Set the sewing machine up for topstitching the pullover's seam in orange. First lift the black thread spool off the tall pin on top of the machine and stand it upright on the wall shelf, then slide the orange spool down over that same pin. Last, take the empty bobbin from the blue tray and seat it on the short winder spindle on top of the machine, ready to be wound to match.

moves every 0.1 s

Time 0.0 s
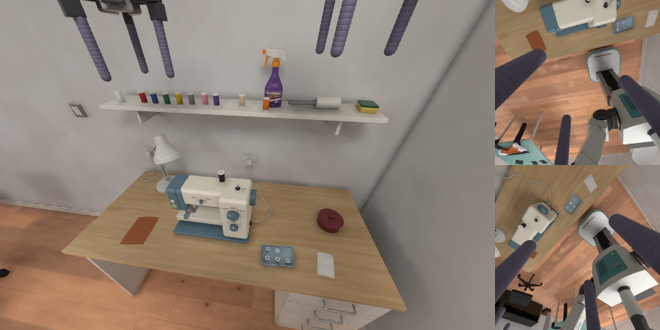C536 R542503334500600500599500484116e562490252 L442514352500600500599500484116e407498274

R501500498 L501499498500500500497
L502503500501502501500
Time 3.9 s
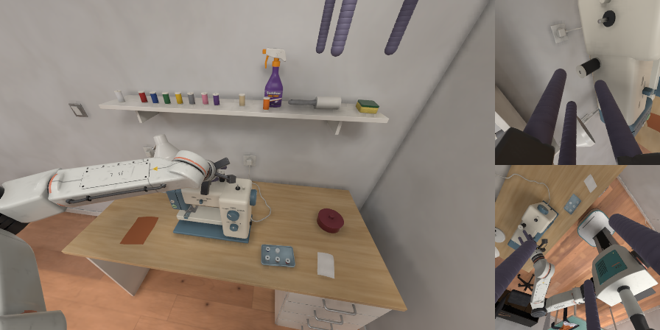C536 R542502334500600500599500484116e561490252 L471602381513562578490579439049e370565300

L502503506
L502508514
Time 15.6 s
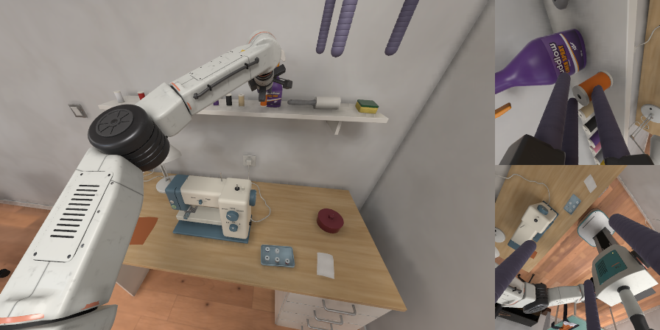C536 R542503333500600500599500484116e561490251 L518542434513561578490579440035e439537323

L470502470e455502497
L469506470e455502494
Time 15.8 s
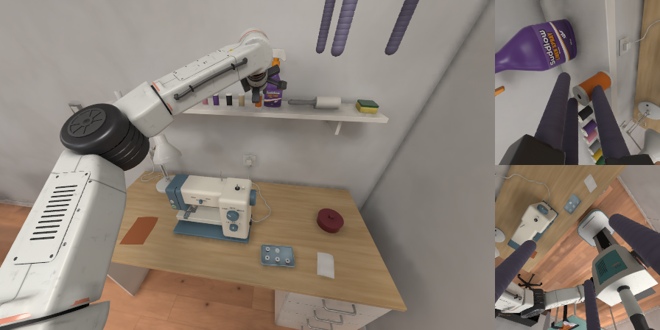C536 R542503333500600500599500484116e561490251 L511542427513561578490579440035e429537323

L468509468e454503491
L467513466499500500500e453506489
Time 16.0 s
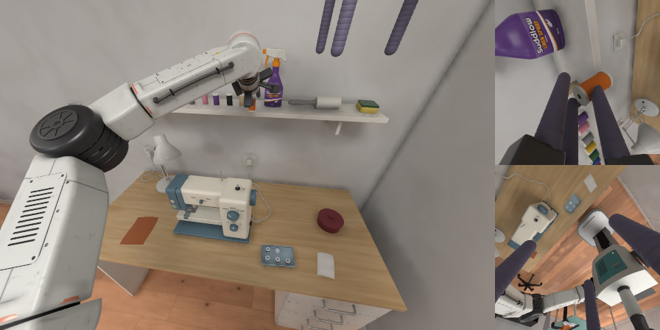C536 R542503333500600500599500484116e561490251 L504544421513561578490579440035e418537320

L467519467e454509488
L467526470e457513488
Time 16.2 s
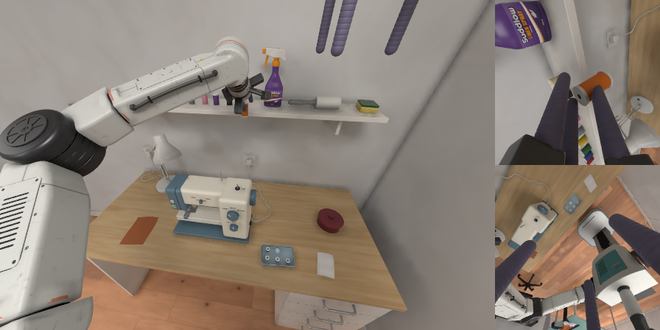C536 R542503333500600500599500484116e561490251 L497548414513561578490580440035e407538318

L470532474e462517489
L473537478e465519489
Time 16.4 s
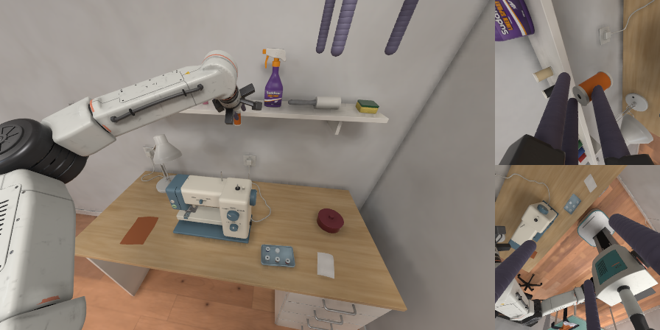C536 R542502333500600500599500484116e561490252 L490554408514561578490579440035e398542315

L476541482e469520490
L478543484e472522490
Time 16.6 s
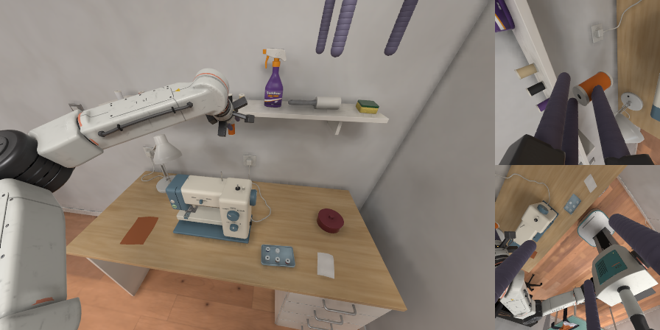C536 R542503334500600500599500484116e562490251 L485564405513561578490579440035e390546312

L479543484e474522489
L479542484e477522489
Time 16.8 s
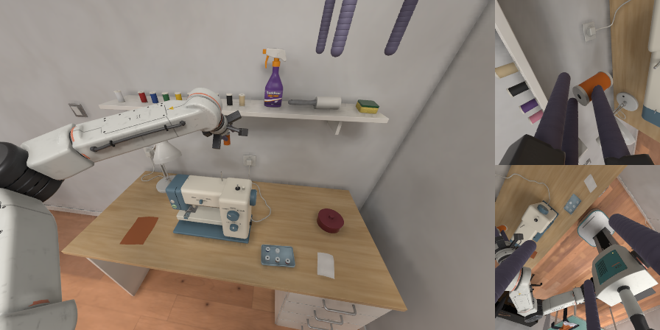C536 R542503333500600500599500484116e561490251 L480573401513561578490579440035e384551310

L482540486e480521490
L486536489
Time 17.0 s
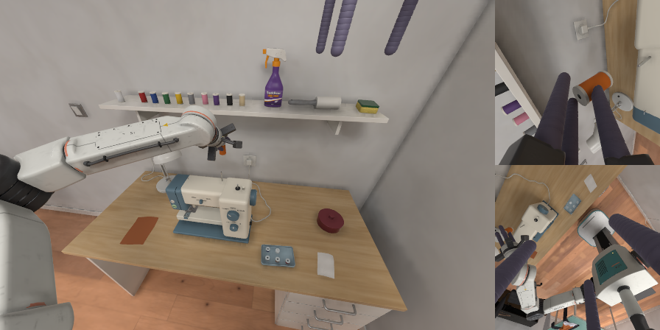C536 R542503333500600500599500484116e562490251 L475583399513561578490579439035e379556307

L492531493
L496526496
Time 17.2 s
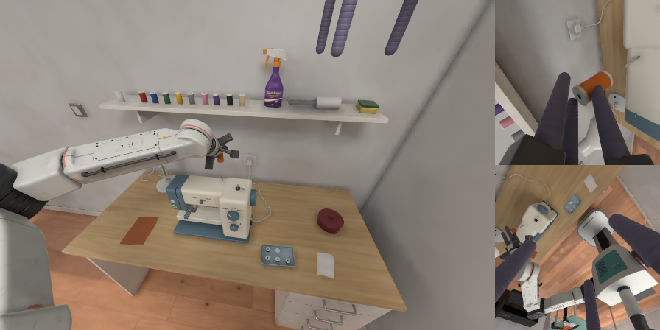C536 R542503333500600500599500484116e562490252 L473590397513561578490579439035e376559306

L499522497
L500518498
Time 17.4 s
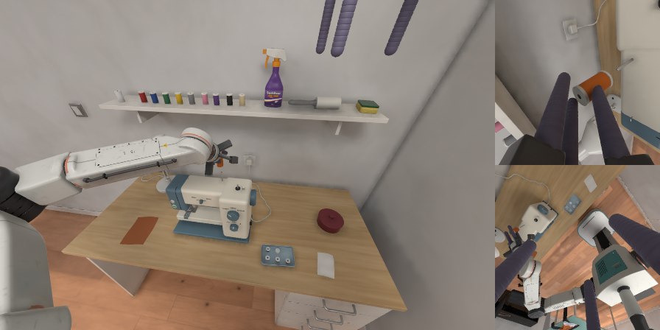C536 R542503334500600500599500484116e562490251 L472595397513562578490579439035e375561305

L501511499
L501505498
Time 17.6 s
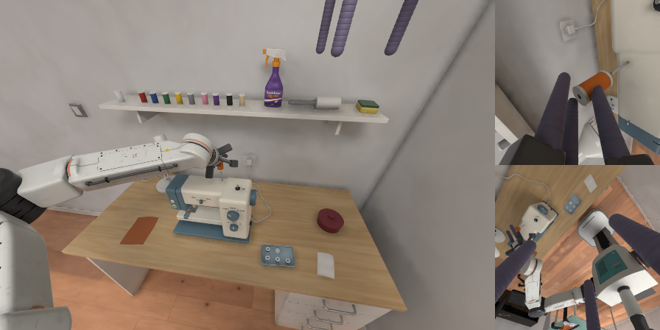C536 R542503334500600500599500484116e562490251 L472598397513562578490579439035e375562305

L501501498
hold
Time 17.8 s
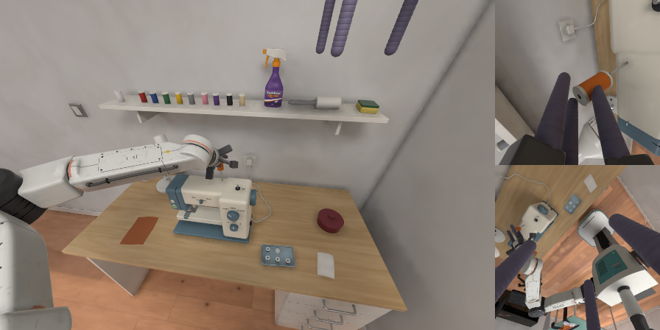C536 R542503333500600500599500484116e562490251 L472599397513562578490579439035e375562305

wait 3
L502498499
L503498499
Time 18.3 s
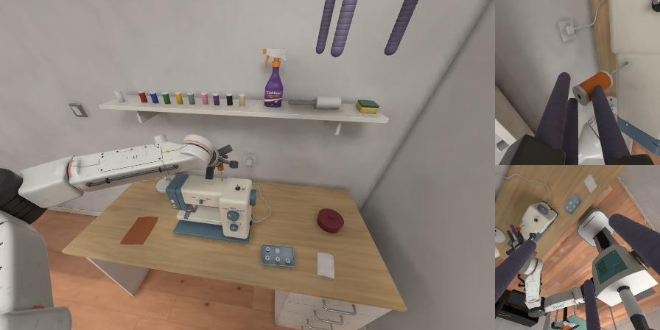C536 R542503334500600500599500484116e562490251 L472599397513562578490579439035e375562305

hold
hold
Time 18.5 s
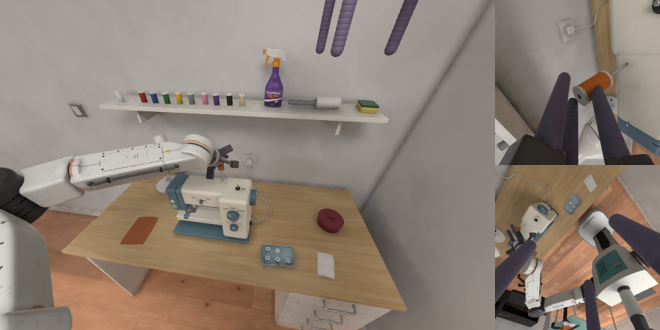C536 R542503334500600500599500484116e561490251 L473599397513562578490579439035e376561306

L500504499e501505502
L500509499e500508502
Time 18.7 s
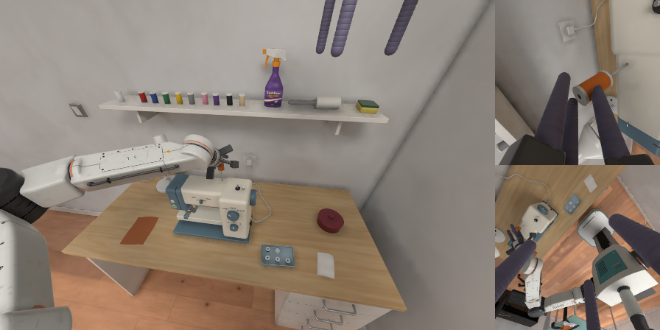C536 R542503334500600500599500484116e561490252 L473600397513562578490579439035e375563306

L500508499
L501504498
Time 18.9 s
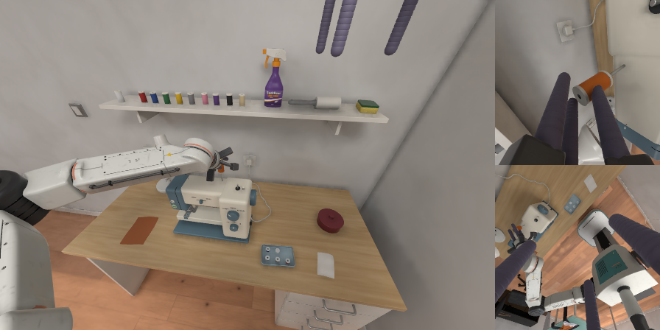C536 R542503334500600500599500484116e561490251 L473602397513562578490579439035e375564306

L501503498
L501503498
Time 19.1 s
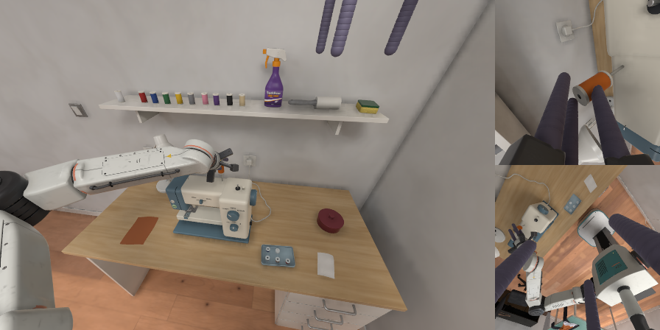C536 R542503334500600500599500484116e561490251 L473603397513562578490579439035e375564306

hold
hold
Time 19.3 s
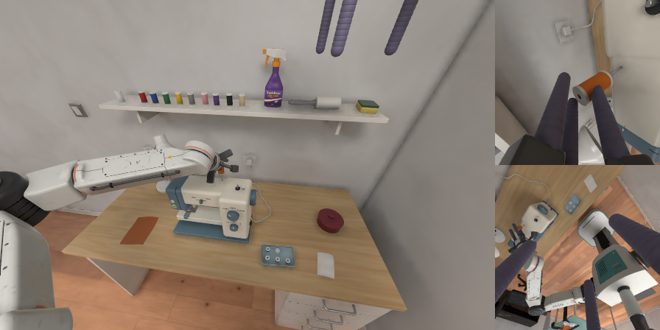C536 R542503334500600500599500484116e561490251 L473603397513562578490579439035e375564306

hold
L501508499
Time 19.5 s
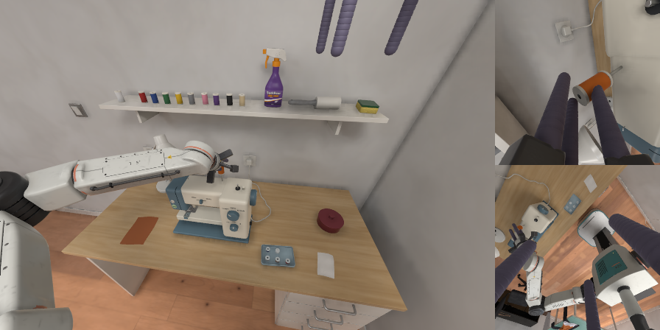C536 R542503334500600500599500484116e561490251 L473604397513562578490579439035e375564306

L501517499
L501521499
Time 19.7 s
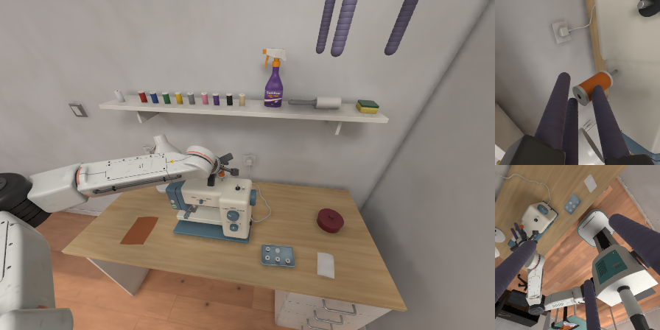C536 R542503334500600500599500484116e561490252 L473609397513562578490579439035e375565306

L501521499
L501517498
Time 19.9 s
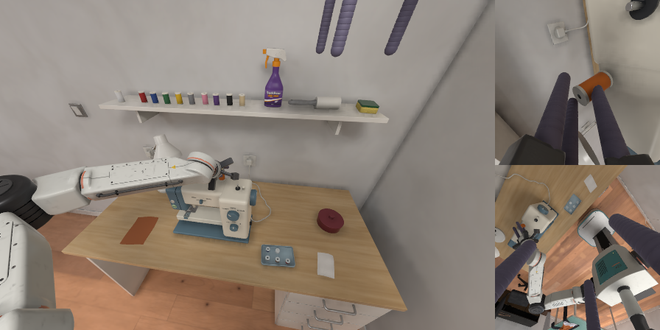C536 R542503334500600500599500484116e561490251 L473614397513562578490579439035e375567306

L501510498500500500513
hold
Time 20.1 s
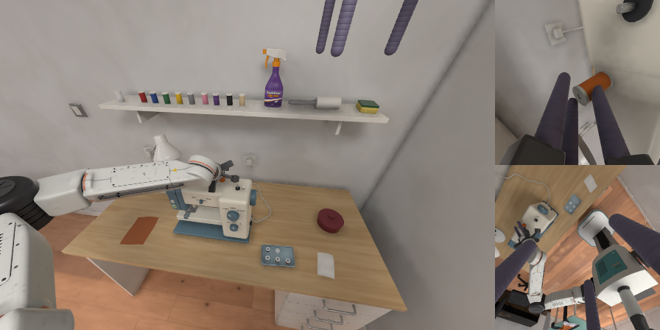C536 R542503333500600500599500484116e561490251 L473615397513562578490579439040e375568307

hold
L501499499
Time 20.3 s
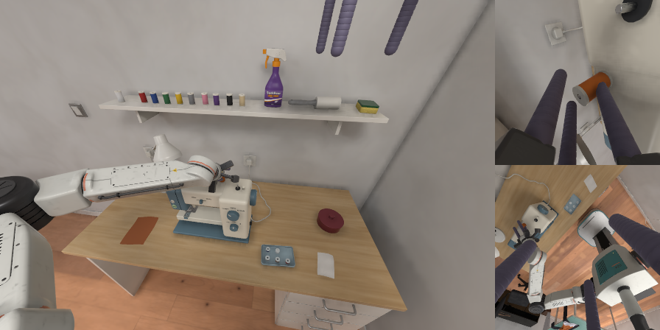C536 R542503333500600500599500484116e561490251 L473615397513562578490579439048e375568307

Le500504501
hold
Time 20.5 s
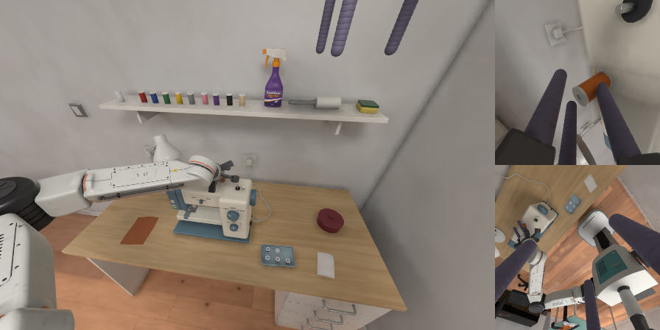C536 R542503334500600500599500484116e561490252 L473616397513562578490579439048e375568307

hold
L500490493
